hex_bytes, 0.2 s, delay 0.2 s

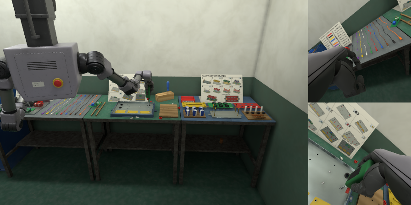R -69 635 1682, 0 100 0, 7 0 100, 35, tips 16 20 124, 23 71 126, 5 71 125, -13 69 121, -32 65 109. L -929 592 1362, 0 100 0, 20 0 -98, 6, tips 16 -31 108, 22 -61 109, 5 -43 74, -11 -40 66, -27 -38 60. Base. Camera 1599, 0 40 92, 100 1 0

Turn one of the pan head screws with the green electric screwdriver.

7FA8007E7800800800C94800800800800800800800800800800800800800800800800800800800800800F00800800800800800800800800800800800800800800800800800800
